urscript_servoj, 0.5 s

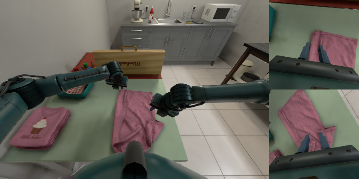R joints 87 45 -104 126 -124 64 -66, 417 -105 922, 37 20 -91, -34 -88 -34, 31. L joints 76 24 -87 85 51 -76 57, 598 97 920, 48 5 -87, -11 -99 -12, 30. Torso joints 416. Base. Head 0 43. Camera 112 0 1350, 73 0 -68, 0 -100 0
servoj([1.5216, 0.7895, -1.8177, 2.2015, -2.1557, 1.1241, -1.1602]) # right
rq_move(183) # right
servoj([1.3323, 0.4213, -1.5104, 1.4781, 0.8818, -1.3250, 0.9934]) # left
rq_move(186) # left
set_torso([0.416])
set_base([0.000, 0.000, 0.0000])
set_head([-0.0012, 0.7517])

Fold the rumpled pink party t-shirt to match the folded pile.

servoj([1.6480, 0.7988, -1.8493, 2.0066, -1.9604, 1.1312, -1.5545]) # right
servoj([1.3658, 0.6656, -1.4540, 1.6893, 1.0601, -1.3364, 0.8816]) # left
rq_move(176) # left
set_torso([0.415])
